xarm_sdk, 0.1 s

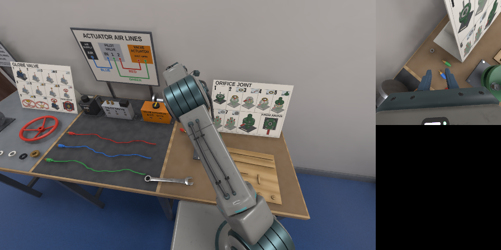R 681 237 175, 28 -31 -91, -73 -68 0, 34. Base. Camera 1 162 741, 65 9 -75, 14 -99 0
arm.set_servo_cartesian([681.3, 236.9, 175.1, 179.8, -24.6, -47.1])
arm.set_gripper_position(260)
base.move(0.0, 0.0, 0.0)

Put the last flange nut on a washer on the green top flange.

arm.set_servo_cartesian([719.0, 235.4, 149.9, 180.2, -24.7, -47.1])
